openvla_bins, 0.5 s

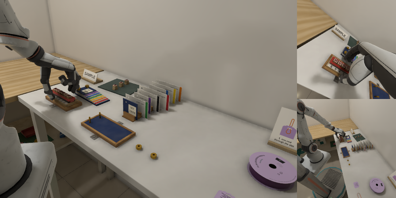R -371 -31 919, 0 88 47, 63 -36 69, 71, tips 21 20 176, 34 112 178, 9 112 178, -14 57 94, -30 56 84. Base. Camera 444, 4 -90 -44

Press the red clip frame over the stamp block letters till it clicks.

132 79 75 137 128 129 132 128 128 128 128 128 128 128 128 128 128 128 128 128 128 128 128 128 128
